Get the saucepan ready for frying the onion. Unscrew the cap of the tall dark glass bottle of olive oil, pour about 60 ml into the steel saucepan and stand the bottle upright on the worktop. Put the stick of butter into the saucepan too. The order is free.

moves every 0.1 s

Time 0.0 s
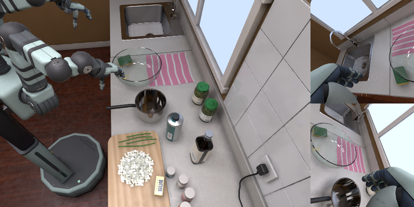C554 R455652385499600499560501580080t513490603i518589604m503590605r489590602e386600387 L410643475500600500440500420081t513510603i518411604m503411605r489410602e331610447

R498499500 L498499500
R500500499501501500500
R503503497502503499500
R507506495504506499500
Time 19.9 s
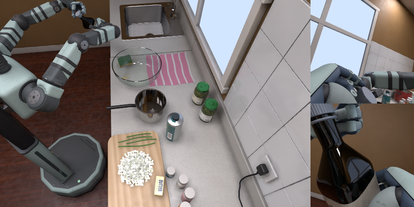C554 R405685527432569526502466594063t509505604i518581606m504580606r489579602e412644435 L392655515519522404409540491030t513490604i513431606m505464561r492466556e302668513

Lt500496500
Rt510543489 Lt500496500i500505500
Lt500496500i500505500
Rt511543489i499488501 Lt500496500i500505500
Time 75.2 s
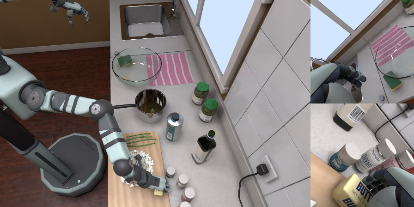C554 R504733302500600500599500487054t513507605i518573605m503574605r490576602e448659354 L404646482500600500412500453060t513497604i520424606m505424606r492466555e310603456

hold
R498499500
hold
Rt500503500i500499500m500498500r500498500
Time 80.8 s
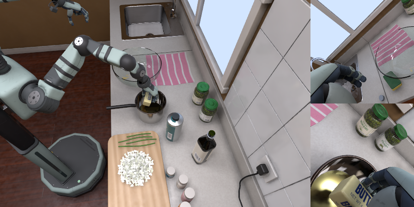C554 R492708407471596503595529488035t513515605i518562605m503562605r489562602e422641427 L404646482500600500412500453060t513497604i520424606m505424606r492466555e310603455

R499533501e506521507
R499533500e506523507
R498532499e506521505
R498529499e505518504
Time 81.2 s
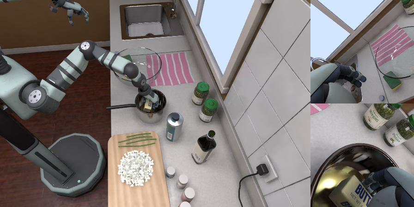C554 R492721407471596503595529489035t513515605i518562605m503562605r489562602e424650429 L404646482500600500412500453060t513497604i520424606m505424606r492466555e310603455

R498524500e505515502
R499519500e504512501
R498513500e503511501
R498509500
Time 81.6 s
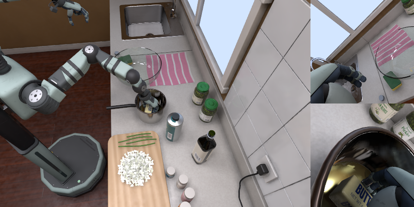C554 R492732407471596503595529489035t513515605i518562605m503562605r489562602e425655430 L404646482500600500412500453060t513497604i520424606m505424606r492466555e310603455

R498505500
R499503500
hold
hold
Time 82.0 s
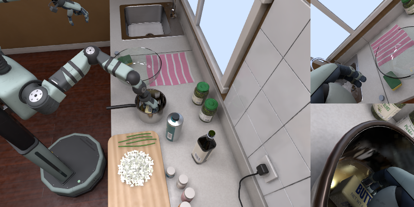C554 R492735407471596503595529488035t513515605i518562605m503562605r489562602e426656430 L404646482500600500412500453060t513497604i520424606m505424606r492466555e310603455

hold
hold
Rt500507499i500496499m500499500r500499500
Rt500502500i500501500m500503501r500503500
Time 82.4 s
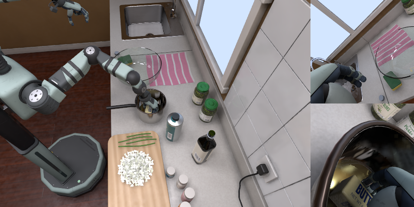C554 R492734407471596503595529488035t513515605i518562605m503562605r489562602e426656430 L404646482500600500412500453060t513497604i520424606m505424606r492466555e310603455

Rt499495500i500507500m500507500r500508500
Rt499492500i500509500m500509500r500509500
Ri500509500
Rt500495500
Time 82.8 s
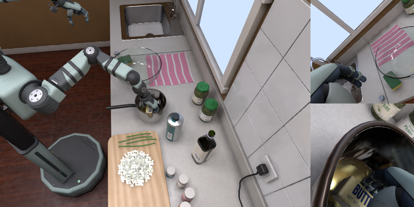C554 R492734407471596503595529489048t512509605i518569605m503570605r489570603e426656430 L403646482500600500412500453060t513497604i520424606m505424606r492466555e310603455

Ri500504500
Ri500501500
Ri500499500
hold
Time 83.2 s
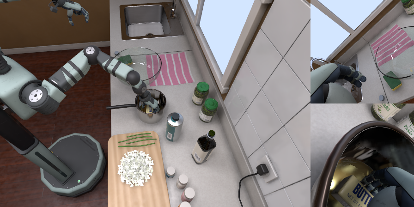C554 R493734407471596503595529489053t513507605i518573605m503571605r489571603e426656430 L404646482500600500412500453060t513497604i520424606m505424606r492466555e310603455

hold
hold
hold
hold
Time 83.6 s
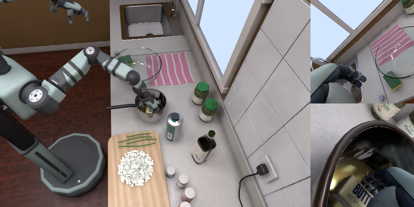C554 R492734407471596503595529488052t513507605i518572605m503572605r489571603e426656430 L404646482500600500412500453060t513497604i520424606m505424606r492466555e310603455

R498498500
R498495500
R498489500
R499481499
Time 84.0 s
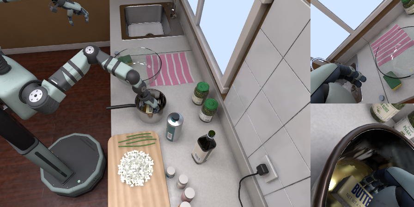C554 R492732407471596503595529489052t513507605i518572605m503572605r489571603e425655430 L404646482500600500412500453060t513497604i520424606m505424606r492466555e310603455

R499472499
R498463499
R498455500
R498449500e494475492
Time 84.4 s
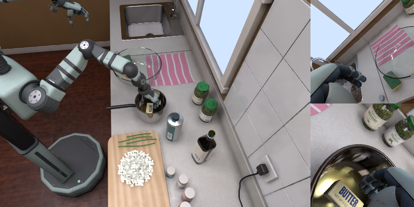C554 R492717407471596503595529488052t513507605i518572605m503572605r489571603e423646428 L404646482500600500412500453060t513497604i520424606m505424606r492466555e310603455

R498446499e495475490
R499445499
R499448499e493468481
R498454499e493470480
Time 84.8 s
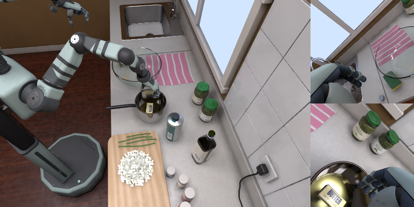C554 R492694407471596503595529488052t513507605i518572605m503572605r489571603e419633423 L404646482500600500412500453060t513497604i520424606m505424606r492466555e310603455

R498463500
R499474500
R499485500
hold
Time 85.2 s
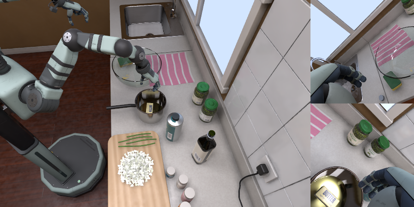C554 R492682407471596503595529488052t513507605i518572605m503572605r489571603e418626417 L403646482500600500412500453060t513497604i520424606m505424606r492466555e310603455

hold
R498499500
hold
hold
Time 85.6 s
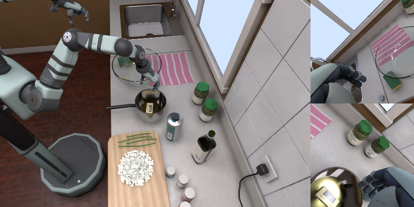C554 R493682407471596503595529488052t513507605i518572605m503572605r489571603e418626417 L404646482500600500412500453060t513497604i520424606m505424606r492466555e310603455

hold
hold
hold
hold
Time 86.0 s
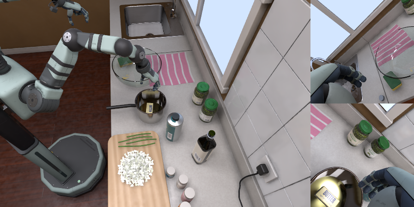C554 R492682407471596503595529488052t513507605i518572605m503572605r489571603e418626417 L404646482500600500412500453060t513497604i520424606m505424606r492466555e310603455

hold
hold
hold
hold
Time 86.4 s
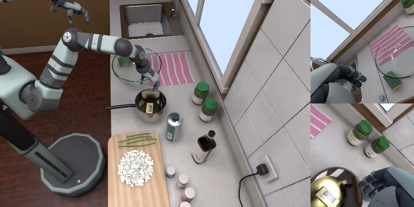C554 R492682407471596503595529488052t513507605i518572605m503572605r489571603e418626417 L404646482500600500412500453060t513497604i520424606m505424606r492466555e310603455

hold
hold
hold
hold
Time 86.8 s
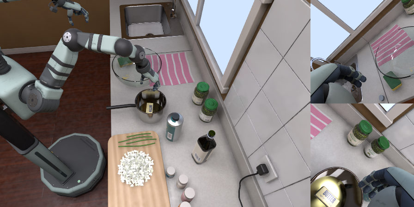C554 R492682407471596503595529488052t513507605i518572605m503572605r489571603e418626417 L404646482500600500412500453060t513497604i520424606m505424606r492466555e310603455

done
